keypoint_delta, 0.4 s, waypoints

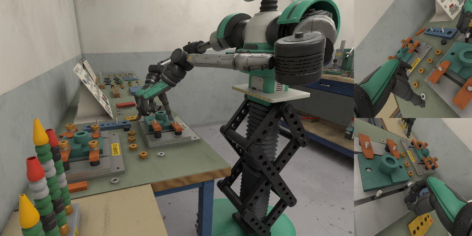R -150 320 991, -3 100 -5, -51 -6 -86, 21, tips 15 29 124, 23 65 125, 6 65 125, -10 43 56, -22 42 51. L -86 251 725, 0 100 0, 100 0 -3, 70, tips 15 13 123, 15 -102 125, 6 -44 74, -10 -41 66, -22 -39 59. Base. Camera 381, 0 33 94, 100 1 0

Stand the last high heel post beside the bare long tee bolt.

R500502499503500505500500497t500499500i500501500m500501500r500500500l501500500 L500500500505500500496500500t500500500i501496499m500500500r500500499l500500500 B500500500
